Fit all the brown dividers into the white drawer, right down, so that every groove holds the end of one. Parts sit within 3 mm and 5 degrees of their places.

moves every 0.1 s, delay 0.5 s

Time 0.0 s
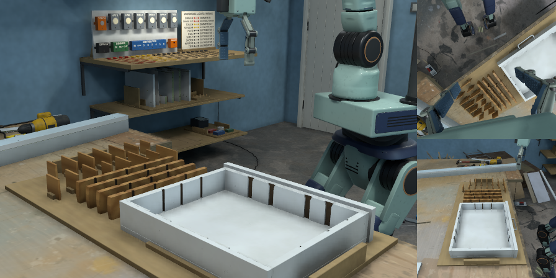C516 R517540580500600501540500408138e594445613

hold
B503498503
B512494512
B523488523
B534482534
B544477543
B550475549
B555473554
B557472556
B556472554
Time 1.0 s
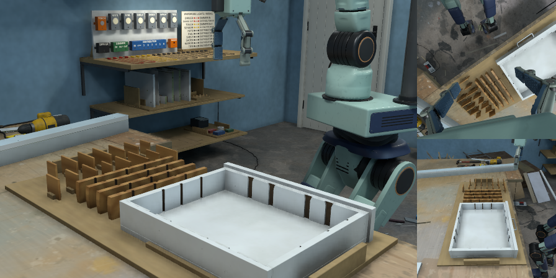C516 R510540574500600501546501411138e585445612

B552474552
B546477546
B537481537
B527486527
B516492517
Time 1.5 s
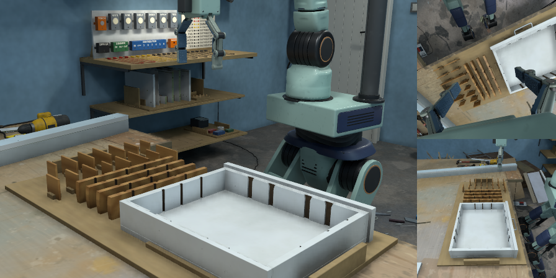C516 R491540557500600501561501421138e561445608

hold
hold
hold
hold
hold
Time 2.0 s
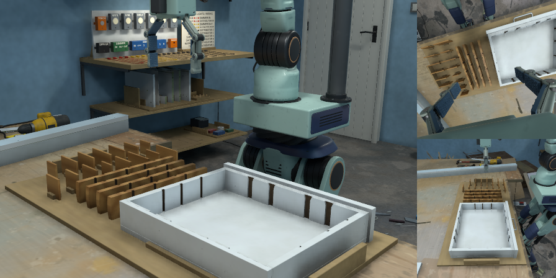C516 R478540539500600501572501431138e537445599

hold
R494509500500500500460
R488520499500501500460
R483531498500501500460
R482539498500501500460
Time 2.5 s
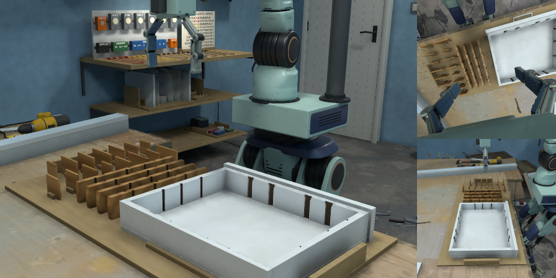C516 R478540539500600501572500431138e537445599

R487543499500501500460
R494544500499500500460
R499543500499500501460
R500543500500500501460
R500543500500500501470
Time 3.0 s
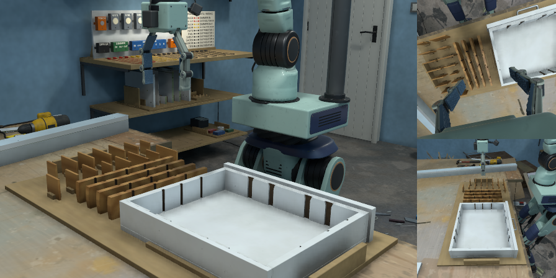C516 R473550539500600501571501430110e533446595

R500542500
R500541500
R500542500
R500537500
R500529500
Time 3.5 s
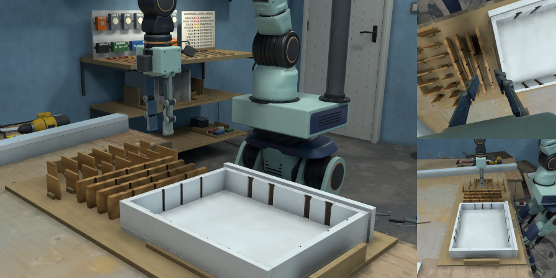C516 R470577539500600501571501430031e523452582

R500519500
R501510500
R501504500
hold
hold
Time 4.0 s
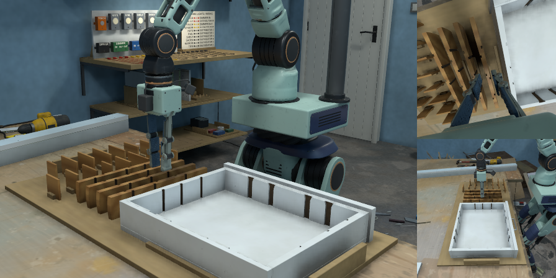C516 R470596538500600501571501430029e516458574

R500500500
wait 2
R500506500
R501512500
R501518500
R500519500
R500516500
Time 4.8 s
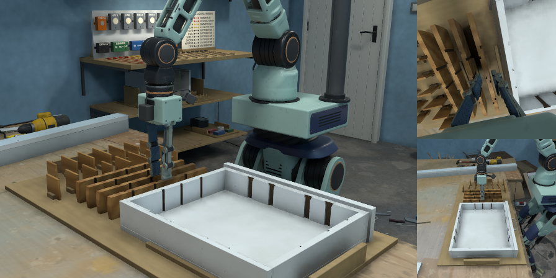C516 R470600539500600501571501430030e513461571

R500511500
R500506500
R500503500499500500470
hold
hold
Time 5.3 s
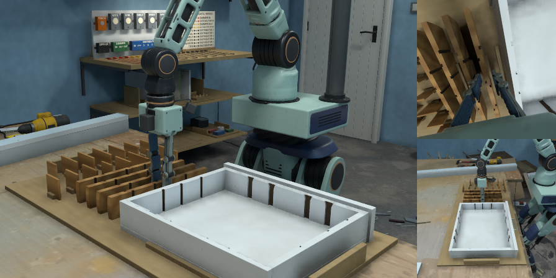C516 R471608538500600501571501430030e509465568

hold
hold
hold
R500498500
R500490500
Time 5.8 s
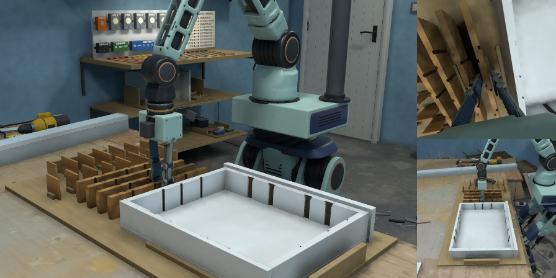C516 R471610539500600500571500430013e508466567

R500479500
R500467500
R501457499
R507455493
R516461484
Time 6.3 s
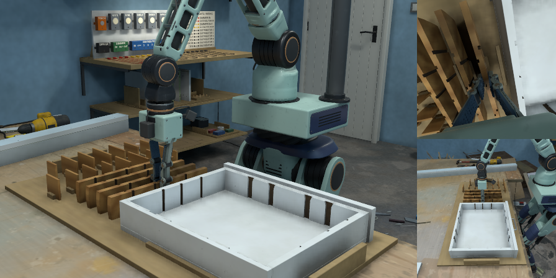C516 R471610539500600500571500430012e509465568

R528474472
R537486463501500499500
R541495457
R544498455
R546500455
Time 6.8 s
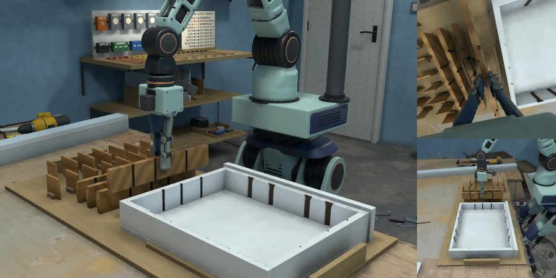C516 R473590536500600499571500430012e520455577

R547500455
R546500454
R545500454
R543500457
R540500461e518513479
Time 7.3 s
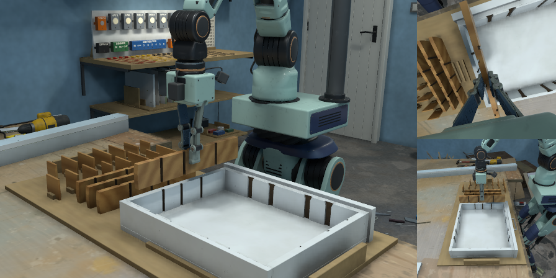C516 R494584515500600501571501430012e530456569

R532501468
R524503476
R513504486
R505505494
R502503498
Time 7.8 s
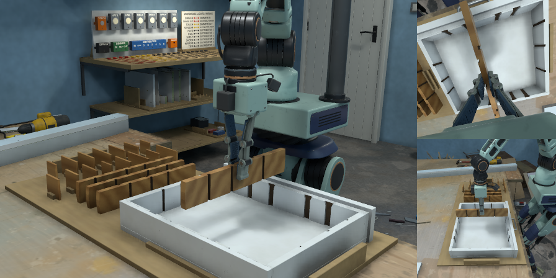C516 R517585493500600501571501430012e537461559

R500502500
hold
hold
hold
hold
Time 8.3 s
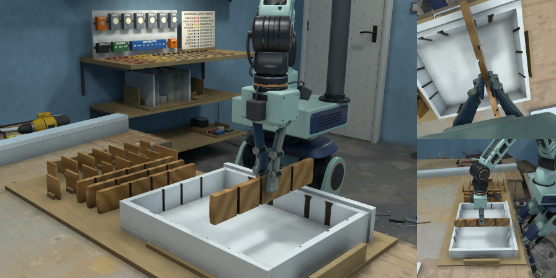C516 R528587482500600500571500430012e542467552

hold
R499507500
R499514500
R499515500499500500500
R500511500
R500507500
R500507500
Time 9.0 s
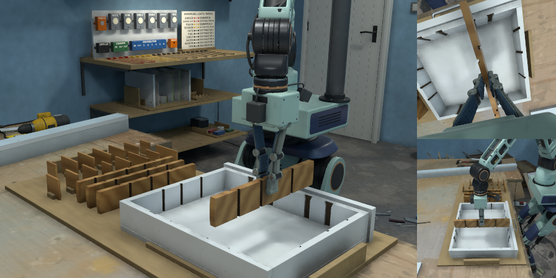C516 R528587482500600500571500430012e542467552

R500508500
R500509500
R500510500
R500512500
R500515500
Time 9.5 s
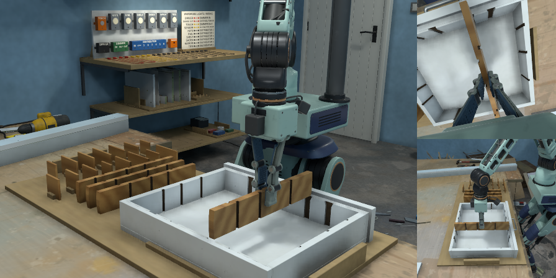C516 R527594482500600499571500430012e541469549

R501516501
R500515500
R500512500
R500508500
R500506500
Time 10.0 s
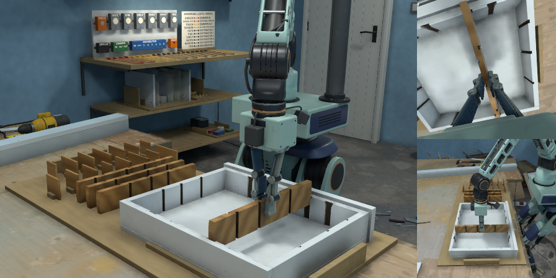C516 R527600481500600499571500430012e541473546

R500504500
R500503500
hold
hold
R500500500
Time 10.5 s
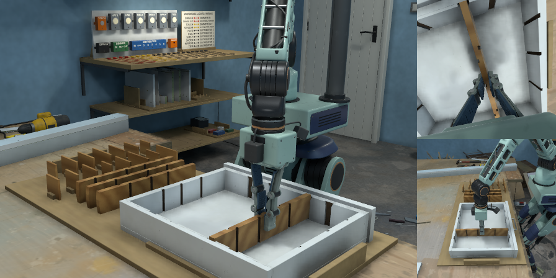C516 R528607482500600499571500430012e540476543

hold
hold
hold
R500500500500500500518
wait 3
R500497500
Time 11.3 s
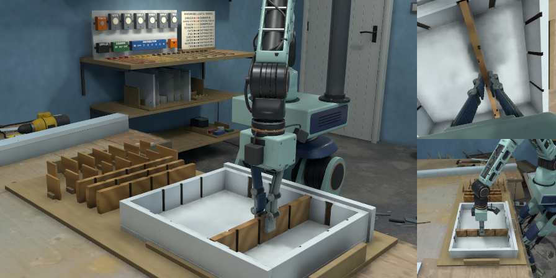C516 R528607482500600499571500430012e540476543

R500489500
R499480502
R495471505
R488471512
R476480523
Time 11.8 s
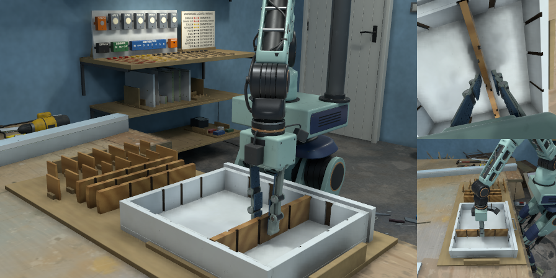C516 R528607482500600499571500430030e540475544

R466490535501500500500
R458497543
R453499546
R452500548
R452500549
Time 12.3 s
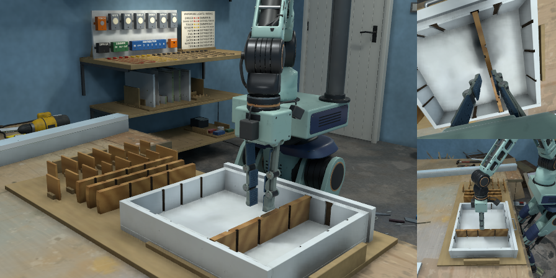C516 R522594487500600499571499430030e539467552

R453500548
R452500548501500501500
R452500547
R453500548
R452500549
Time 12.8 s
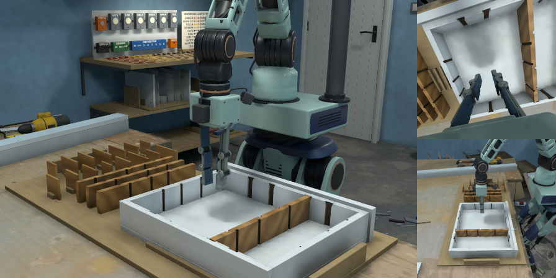C516 R497594512500600499571499430030e527460565

R453500548
R453501548
R455503545
R462507538
R470511529
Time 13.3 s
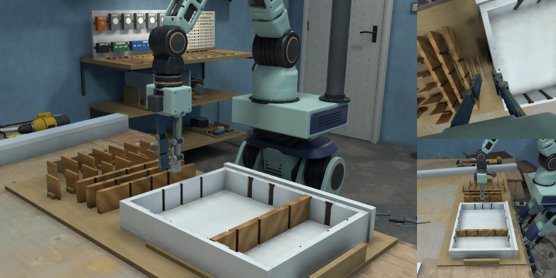C516 R471594538500600500571500430030e515457576

R482512518501500501500
R491510510
R497506503
R499504500
hold
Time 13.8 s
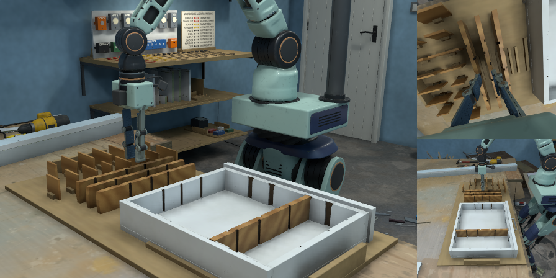C516 R449596560500600500571500430030e502461584

R500500500
hold
hold
hold
R500506500
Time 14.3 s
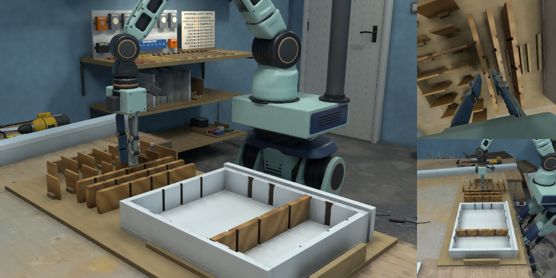C516 R447600562500600501571501430030e500463583

R500513500
R500518500
R500520500
R500516500
R500512500
R500506500
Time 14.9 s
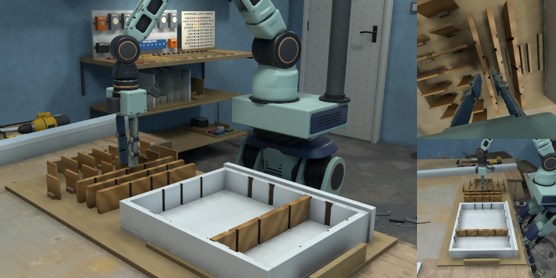C516 R447601562499600501571501430030e499463583

R500503500500500500470
hold
hold
hold
hold
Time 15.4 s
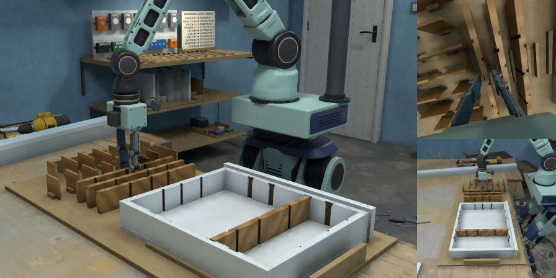C516 R447610562500600501571501430030e494468580

hold
R500498500
R500489500
R500478500
R500464500
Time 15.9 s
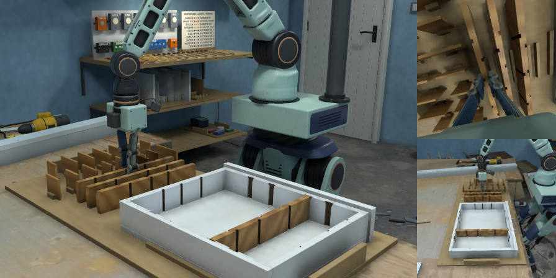C516 R447610562500600501571501430012e494468580

R502454498
R510455490
R520462479
R532476467
R541489459
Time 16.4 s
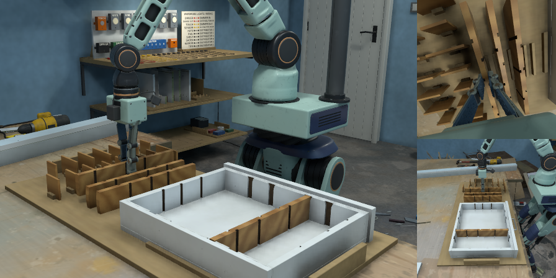C516 R447601562499600501571501430012e499463583

R546497453
R548499451
R549500451
R549500451
R549500451499500499500
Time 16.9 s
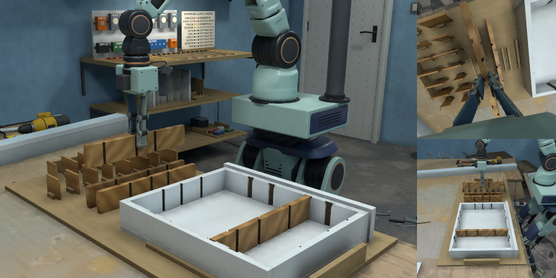C516 R460584549499600501571501430012e514455584

R549499451
R546499453
R543500456
R536501464
R528503472
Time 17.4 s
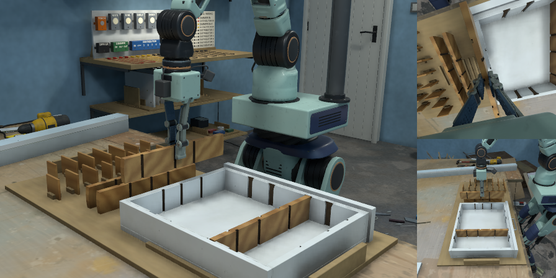C516 R487584523499600501571501430012e525455575

R517505483
R507505492e504504493
R502503498e503502496
R500502500
hold
